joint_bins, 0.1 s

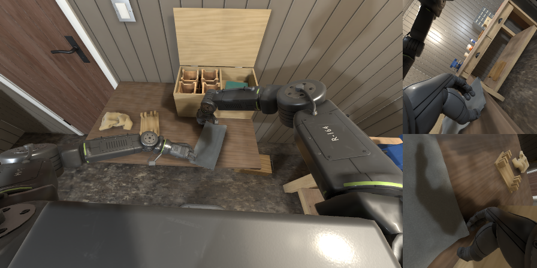R joints 84 8 -117 70 80 -45 -29, 575 -8 38, 34 -45 -83, 3 89 -46, 43, tips 12 12 104, 19 67 105, 5 67 106, -8 33 56, -18 33 50. L joints 47 54 -88 106 130 -30 -105, 362 67 27, 13 -45 -88, 23 88 -42, 25, tips 13 -20 104, 20 -57 105, 6 -58 105, -9 -34 55, -18 -33 50. Torso joints 757. Base. Head 3 57. Camera 124 5 613, 54 3 -84, 5 -100 0

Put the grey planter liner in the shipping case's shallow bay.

130 129 129 131 128 126 129 135 128 128 128 128 128 128 128 128 128 128 128 128 128 128 128 131 130 128 131 127 127 132 79 128 128 128 128 128 128 128 128 128 128 128 128 128 128 128 128 128 128 128 128 128
